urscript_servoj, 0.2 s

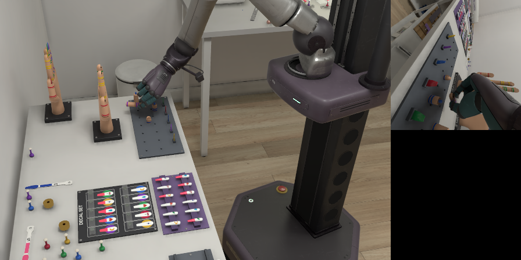R joints 27 52 -23 110 -68 -61 -26, 502 -259 809, 56 -38 -73, 56 83 0, 2, tips 15 35 124, 16 59 125, 6 45 63, -10 42 56, -22 41 51. Torso joints 653. Base. Camera 922 966 1629, -37 -72 -58, -90 44 1
servoj([0.4650, 0.9053, -0.4018, 1.9282, -1.1953, -1.0591, -0.4601])
rq_move(249)
set_thumb([0.015, 0.035, 0.124])
set_index([0.016, 0.059, 0.125])
set_middle([0.006, 0.045, 0.063])
set_ring([-0.010, 0.042, 0.056])
set_little([-0.022, 0.041, 0.051])
set_torso([0.653])
set_base([0.000, 0.000, 0.0000])

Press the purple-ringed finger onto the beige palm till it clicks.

servoj([0.3727, 0.7993, -0.3871, 1.9978, -1.1226, -0.8698, -0.2632])
rq_move(255)
set_thumb([0.017, 0.044, 0.121])
set_index([0.018, 0.050, 0.122])
set_middle([0.006, 0.044, 0.064])
set_ring([-0.010, 0.043, 0.056])
set_little([-0.021, 0.041, 0.052])
